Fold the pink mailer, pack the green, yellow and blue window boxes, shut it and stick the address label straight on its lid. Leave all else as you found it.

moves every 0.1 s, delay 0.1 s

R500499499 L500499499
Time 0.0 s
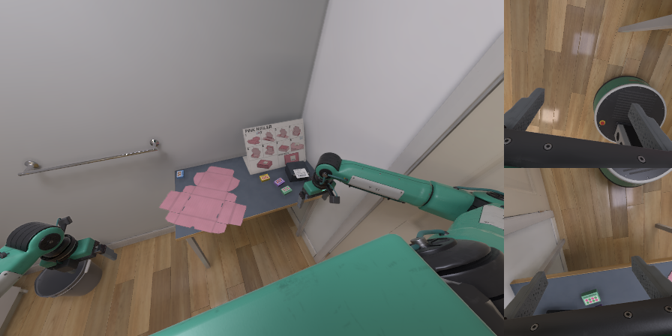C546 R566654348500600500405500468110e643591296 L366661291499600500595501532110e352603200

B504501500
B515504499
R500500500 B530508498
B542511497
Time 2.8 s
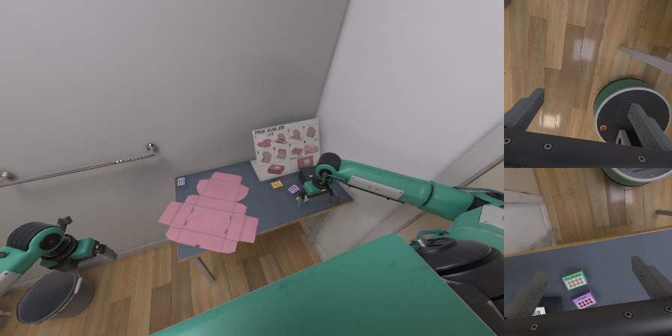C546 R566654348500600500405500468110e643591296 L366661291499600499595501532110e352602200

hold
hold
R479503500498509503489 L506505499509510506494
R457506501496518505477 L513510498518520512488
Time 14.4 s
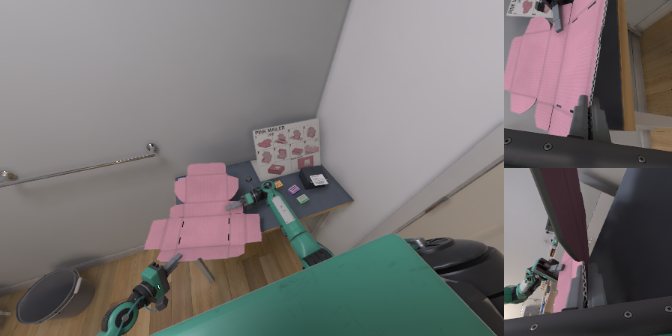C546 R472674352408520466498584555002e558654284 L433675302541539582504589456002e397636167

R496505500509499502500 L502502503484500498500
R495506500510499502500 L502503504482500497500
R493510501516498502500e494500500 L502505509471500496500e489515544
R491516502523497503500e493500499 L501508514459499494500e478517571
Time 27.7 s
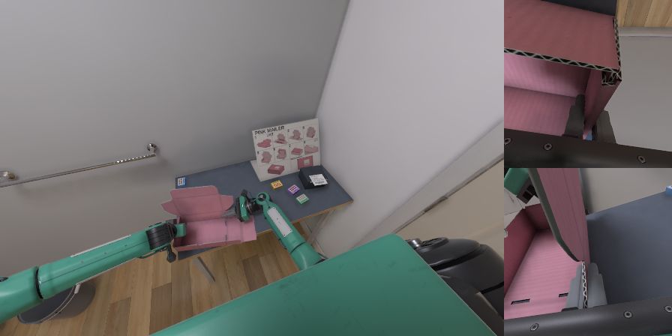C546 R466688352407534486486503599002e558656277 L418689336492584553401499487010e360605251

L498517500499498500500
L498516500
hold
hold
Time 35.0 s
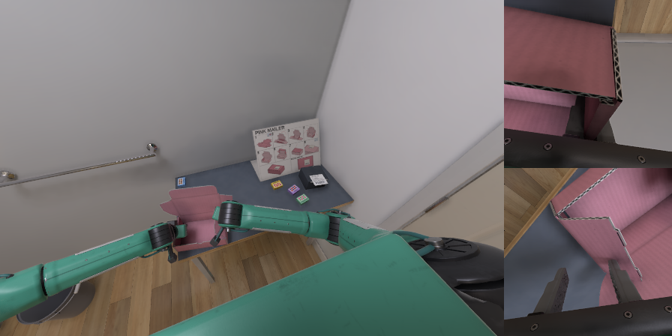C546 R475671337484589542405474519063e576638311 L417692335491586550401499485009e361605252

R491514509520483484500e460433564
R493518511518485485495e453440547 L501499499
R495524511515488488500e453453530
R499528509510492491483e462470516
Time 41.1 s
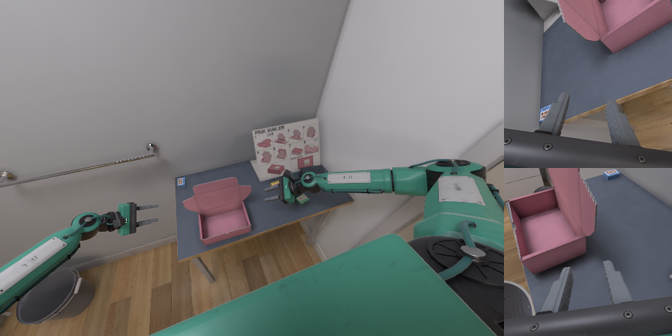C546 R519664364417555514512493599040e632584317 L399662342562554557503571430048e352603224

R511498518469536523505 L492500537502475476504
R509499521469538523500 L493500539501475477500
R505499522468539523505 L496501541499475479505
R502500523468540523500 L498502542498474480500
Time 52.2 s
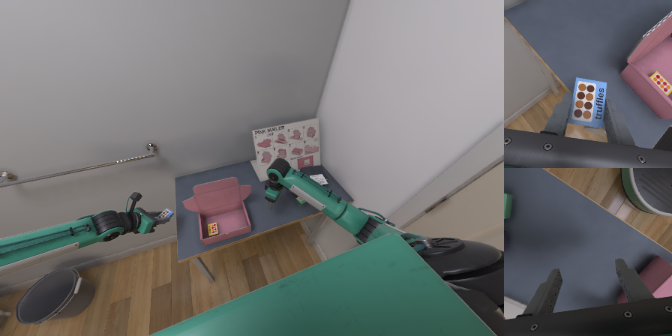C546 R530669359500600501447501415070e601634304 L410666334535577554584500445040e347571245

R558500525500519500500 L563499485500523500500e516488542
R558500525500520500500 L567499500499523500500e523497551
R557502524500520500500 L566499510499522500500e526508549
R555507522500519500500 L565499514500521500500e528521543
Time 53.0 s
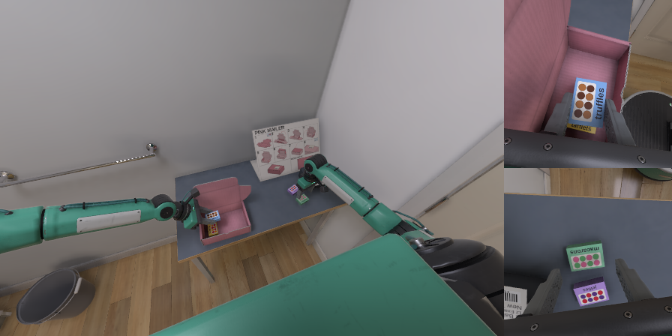C546 R570681376500600500414500449070e618627295 L461667337560577522535499406040e364575275

L515525504500506499500
R498498498500500500500 L504509500
hold
hold
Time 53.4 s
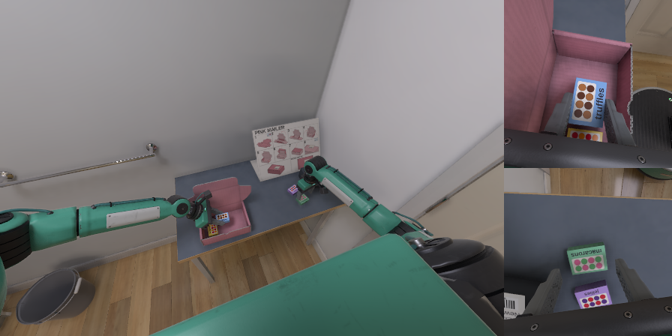C546 R570682376500600501414501449070e617628295 L468675339562577517527499404040e373585281

hold
hold
L498499499
R498498499 L498499499
hold
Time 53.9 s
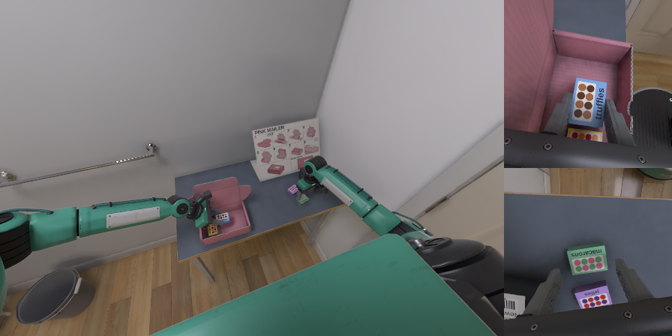C546 R570682376500600501414500449070e617628295 L467675340562577517528499404040e372585280

hold
hold
R500510499 L502516498
R501522499 L504531497
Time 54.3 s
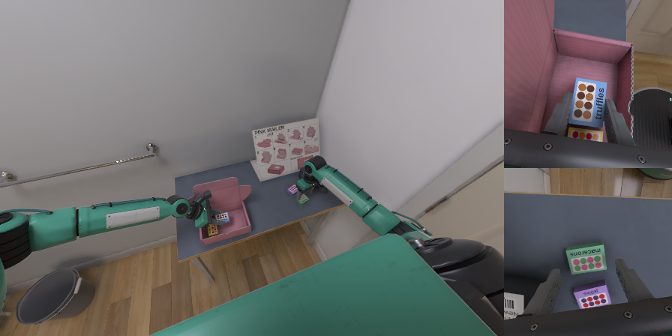C546 R570682376500600501414501448070e617628295 L467675340562577517528499404040e372585280

R500526499 L504534496
R500520499500500500497 L501526498e509519499
R500511498 L500517499501499500500
R500503499501500500497 L500510499501499500509
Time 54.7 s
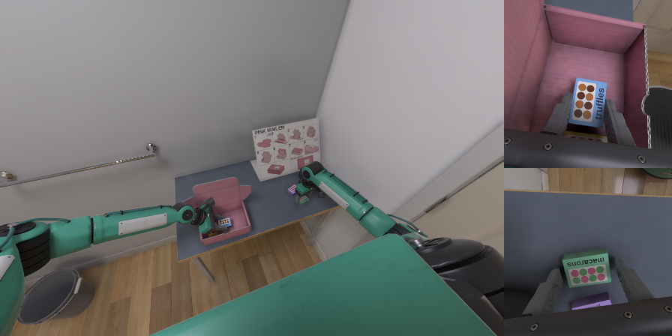C546 R570691376500600500414500449067e615630294 L469688339562577517528499404040e376595280

L500504498
R499498499500500500497
hold
R500499499500500500497
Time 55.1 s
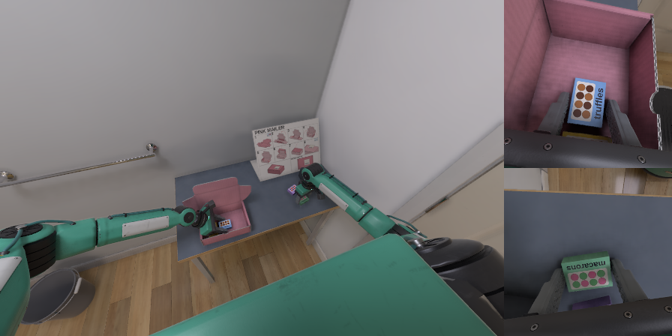C546 R570692376500600501414501448061e615631294 L469691339562577518528499404049e377597280

hold
R500499498500500500497
hold
R499498499500500499497
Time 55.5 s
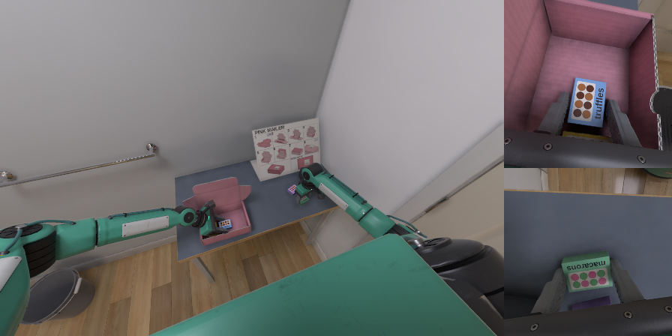C546 R570693376500600501414500448056e615631294 L469691339562577518528499404049e377597280

hold
hold
R500471499 L499475499
R497445498500499501500 L497451498e486464504
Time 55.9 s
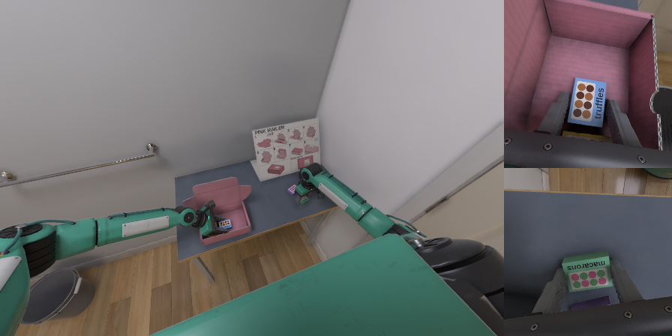C546 R570692376501600500414501448055e616630294 L469690339562577518529499404049e376594280

R484440492501493500500 L483447494500501502500
R466453485500485500500 L468460488499501504503
R450473479500478500500 L453475483498500506500
R440489476500473500500 L444486481498500507500e471479471
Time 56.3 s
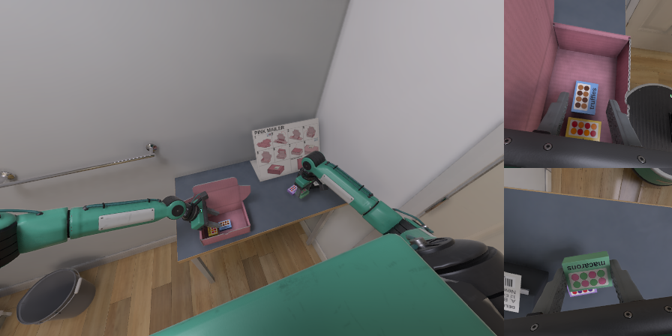C546 R563672373500600501420501440055e617626297 L462673337559579517528500404052e368581278

R436498474500472500500 L441492480497500507500e473482469
R436498474500472500500 L443491482498500506503e476483469
R438499474500472500500 L449482492e479486469
R438499473499471500500 L456470504500500500500e483489472
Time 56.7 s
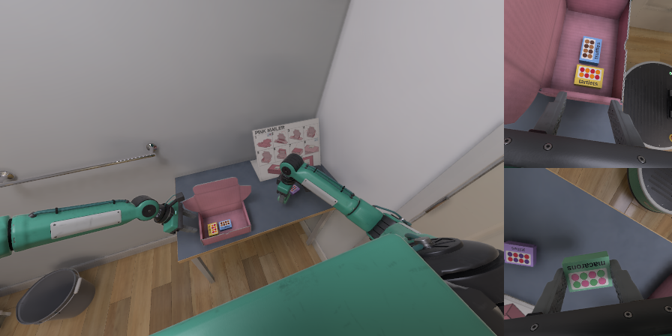C546 R534669362500600501455501411055e604631305 L436667329551585515528500404055e354571261

R438499474499471501500 L466460517501500496500e489493480
R438499474500471501500 L475454526502500493500e494495489
R438499474500472501500 L480451530502500492500e497495495
R439502475500473500500 L482454528502500492500e499496499
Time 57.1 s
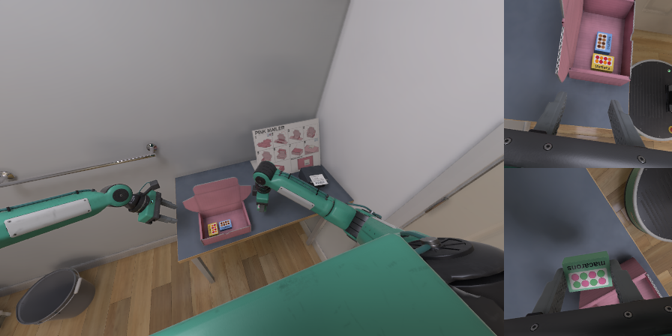C546 R511669353500600501491501400055e592634310 L423653336556582516528499404055e351568255

R447513480500476500500 L489470517502500495500
R457522485500480501500 L497489506501500498500
R476517491500489501500
hold
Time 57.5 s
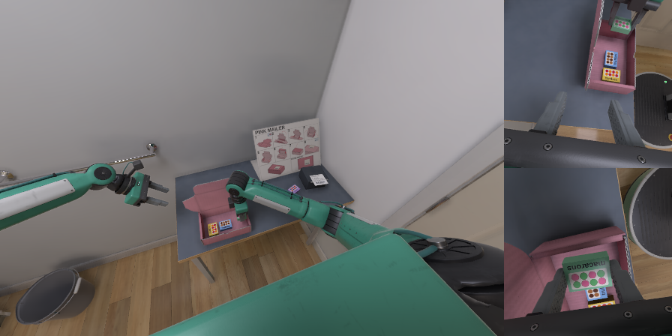C546 R488674344500600501527501404055e575635315 L418640343562577518528499404055e351566254

hold
hold
hold
hold
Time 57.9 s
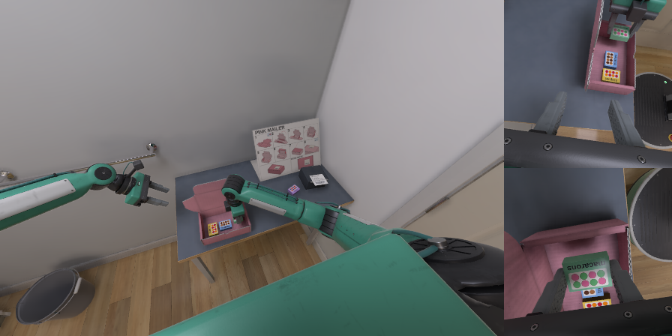C546 R485676344500600501530501404055e573636315 L418640343562577518528499404055e350566254

R502500500 L502499499
L503499499
hold
hold
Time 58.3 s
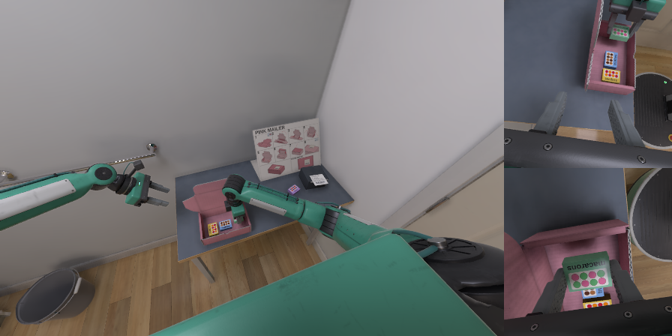C546 R486676344499600501529501404055e574636315 L418640343562577518528499404055e350566254

hold
R501515499
R501530498
R501533498
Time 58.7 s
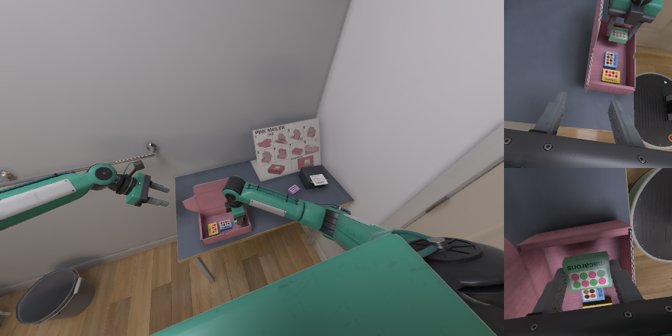C546 R486681344500600501529501404055e574636314 L419640343562577518528499404055e350566254

R500526499
R500517500
R501510499500500500509
R501504499
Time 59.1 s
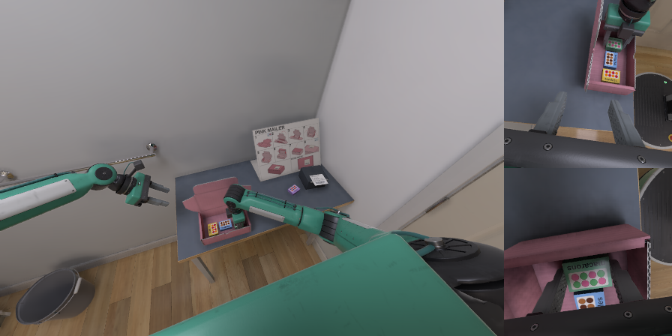C546 R486691344500600501529501404055e573639311 L419640343562577518528499404055e350566254

R501501499
hold
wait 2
R501473500
R502449499499504502494
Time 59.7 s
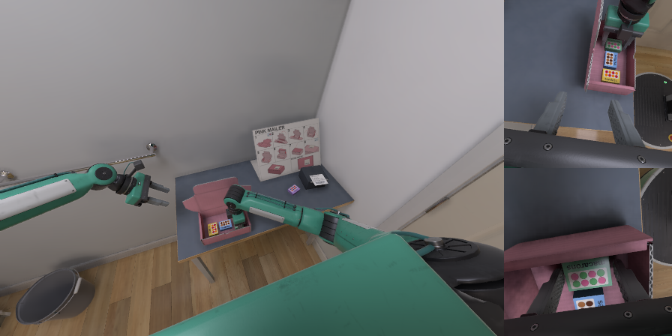C546 R486691343500600500529501404064e573639311 L419640343562577518528499404055e350566254

R505446498494518508500
R508456496489534513488
R510465497485543516500
R511471498484545517495e512518466 L503500500500500500497
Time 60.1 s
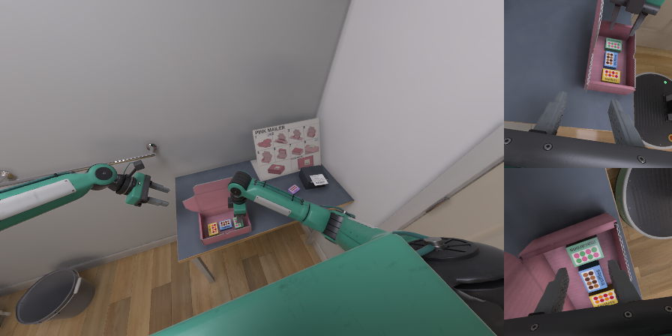C546 R487672343488599494504495400052e577639310 L419640343562577518528499404055e351566254

R512474501480545516500 L509508501
R513476503476543515495 L515516502500500500494
R515477507472541514500 L518521504
R515477509470539513497 L518521505500500500493
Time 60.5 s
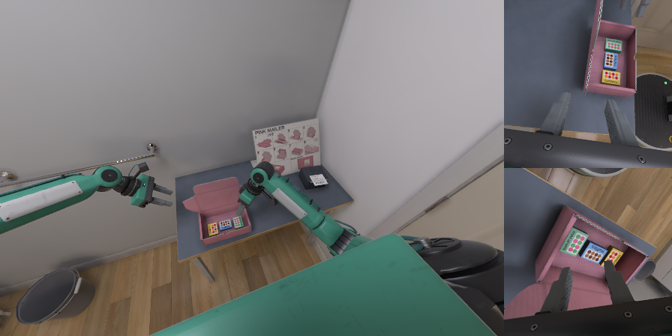C546 R492661343458590484449463422042e581646296 L422644344562577517528499404046e352569257

R513478511467537512500e502506486 L519521505
R510479512464535511500e499504492 L519521505499500500494
R508479514461532509500 L519520505
R505481515459528509500e492502501 L517519504e512510516
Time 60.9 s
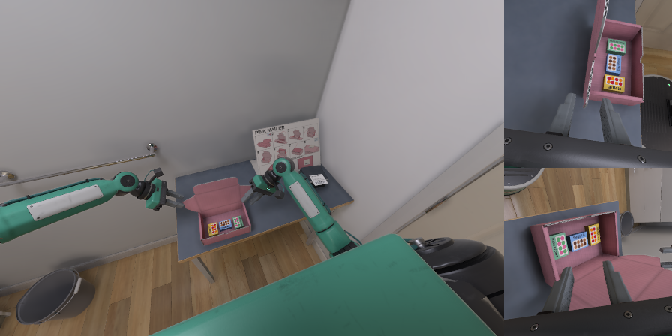C546 R497651348432569476432428485039e581649289 L429653347562577517528498404033e356574263

R502482517457525509500e494499505 L510512502
R500483519455522508500 L503503500500500500467
R497484519453518507500 L501499499
R494486519452514506500
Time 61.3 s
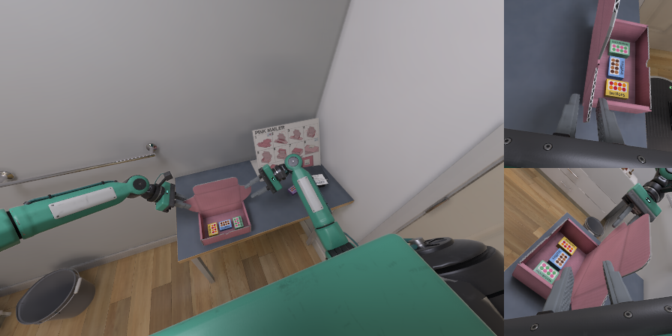C546 R498644355414541470449434555039e576650289 L433659348562577516528498404012e358576266

R491488519451511506500
R486489518453509506489
R474492508466507505500
R465495498481504503500
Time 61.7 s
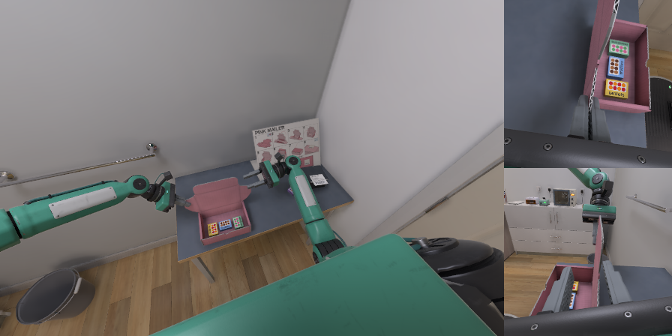C546 R494639364406509467466485593032e566650292 L433658348562577516528498404002e359576266

R472498493492502501500
R487498495498501500472
R496499498
L501499499
